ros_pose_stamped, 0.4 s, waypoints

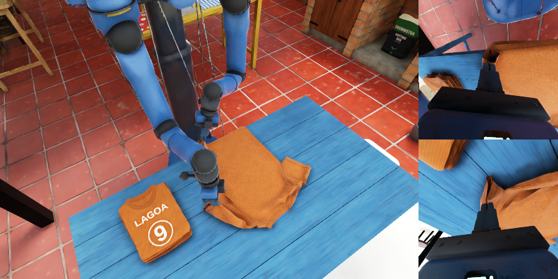R 547 -186 873, 16 1 -99, -79 60 -13, 3. L 261 -73 863, 9 -34 -94, 40 87 -28, 2. Base. Camera 863 -331 1676, -56 27 -79, 51 86 -7
right_pose: {position: {x: 0.5465, y: -0.1858, z: 0.8731}, orientation: {x: -0.449, y: 0.890, z: -0.033, w: 0.075}}
right_gripper: {position: 0.0025}
left_pose: {position: {x: 0.2611, y: -0.0730, z: 0.8632}, orientation: {x: 0.192, y: 0.965, z: -0.161, w: 0.079}}
left_gripper: {position: 0.0024}
base: {forward: 0.0000, left: 0.0000, turn_left: 0.000}

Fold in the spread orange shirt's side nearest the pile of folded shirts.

right_pose: {position: {x: 0.5652, y: -0.2019, z: 0.8698}, orientation: {x: -0.393, y: 0.916, z: -0.032, w: 0.076}}
right_gripper: {position: 0.0000}
left_pose: {position: {x: 0.2544, y: -0.1002, z: 0.8615}, orientation: {x: 0.140, y: 0.968, z: -0.195, w: 0.069}}
left_gripper: {position: 0.0000}
base: {forward: -0.0001, left: 0.0000, turn_left: 0.000}
